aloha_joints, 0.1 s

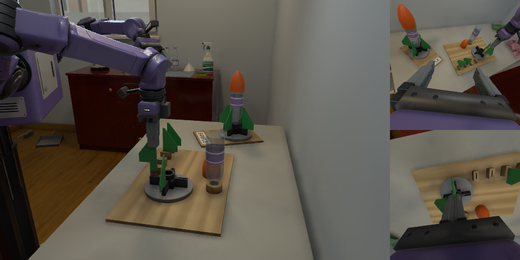R joints 148 55 24 110 -41 -83 76, 464 -328 156, -3 1 -100, 34 94 0, 2. L joints 125 59 68 118 103 43 -10, 516 81 310, 41 -68 -61, -81 -58 10, 94. Torso joints 743. Base. Camera 437 -1103 486, 17 92 -36, 98 -18 0
[2.181, 1.037, 1.188, 2.058, 1.796, 0.757, -0.182, 1.00, 2.575, 0.963, 0.426, 1.920, -0.710, -1.454, 1.329, 0.02, 0.743, 0.000, 0.000, 0.000]

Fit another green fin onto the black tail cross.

[2.181, 1.038, 1.188, 2.060, 1.796, 0.757, -0.181, 1.00, 2.558, 0.967, 0.415, 1.926, -0.739, -1.419, 1.334, 0.00, 0.743, 0.000, 0.000, 0.000]
